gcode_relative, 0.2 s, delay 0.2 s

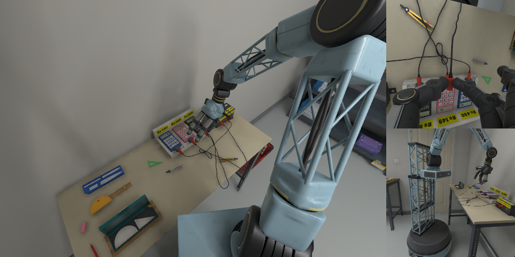R 585 65 1046, -19 26 -95, -54 78 32, 4, tips 0 -16 175, 30 96 176, 0 12 177, -30 95 176. Base. Camera 17 195 1738, 64 -7 -76, -10 -99 0

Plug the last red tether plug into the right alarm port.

G91 G1 X24.6 Y-45.0 Z-3.0 A2.3 B1.5 C0.1 S0.0
